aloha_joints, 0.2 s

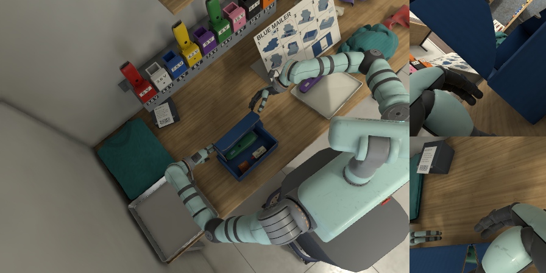R joints 61 46 -49 111 99 -64 129, 448 24 224, -33 90 -29, 69 2 -72, 64, tips 13 1 105, 18 77 105, 4 78 106. L joints 24 42 -5 75 142 -101 -54, 460 268 55, 5 -52 -85, -10 84 -53, 53, tips 13 -6 105, 18 -72 106, 4 -72 105. Torso joints 258. Base. Camera 44 306 1268, 38 -5 -92, -56 -81 -19
[0.411, 0.725, -0.087, 1.314, 2.473, -1.769, -0.942, 0.66, 0.013, -0.006, 0.105, 0.018, -0.072, 0.106, 0.004, -0.072, 0.105, 1.068, 0.809, -0.863, 1.932, 1.727, -1.125, 2.255, 0.80, 0.013, 0.001, 0.105, 0.018, 0.077, 0.105, 0.004, 0.078, 0.106, 0.258, 0.000, 0.000, 0.000]

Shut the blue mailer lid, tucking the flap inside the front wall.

[0.419, 0.702, -0.095, 1.324, 2.441, -1.743, -0.943, 0.66, 0.013, -0.006, 0.104, 0.018, -0.072, 0.106, 0.004, -0.073, 0.105, 1.120, 0.712, -0.915, 1.906, 1.639, -1.122, 2.363, 0.81, 0.013, 0.001, 0.105, 0.018, 0.078, 0.105, 0.004, 0.079, 0.106, 0.258, 0.000, 0.000, 0.000]
